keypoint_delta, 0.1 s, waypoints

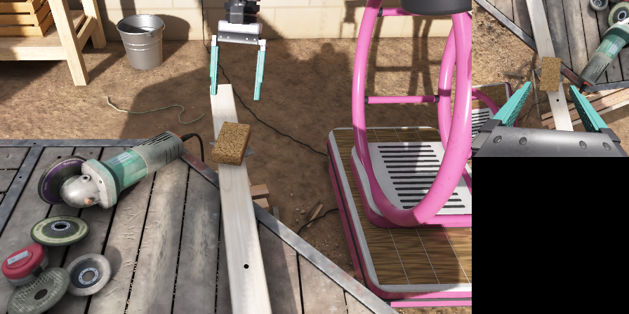R -4 467 719, -8 93 -37, -98 0 21, 80. Camera 1313, 0 67 74, 100 1 0

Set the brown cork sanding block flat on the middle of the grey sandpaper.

done
